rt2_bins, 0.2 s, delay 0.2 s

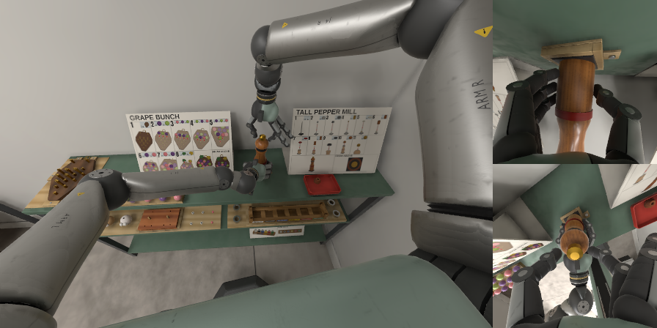R 602 -173 228, 0 -1 -100, -53 -84 1, 41, tips 0 -30 145, 23 102 129, 0 28 146, -23 98 133. L 597 -171 58, 71 -44 -56, 51 86 -2, 51, tips 0 36 145, 23 -31 147, 0 -34 146, -23 -31 146. Base. Camera 131 -16 635, 64 -13 -76, -19 -98 0

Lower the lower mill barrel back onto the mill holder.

0 128 129 127 129 130 210 190 128 131 128 128 128 128 128 126 128 128 128 128 128 128 128 128 128 128 181 128 128 128 128 128 128 128 128 128 128 128 128 128 128 128
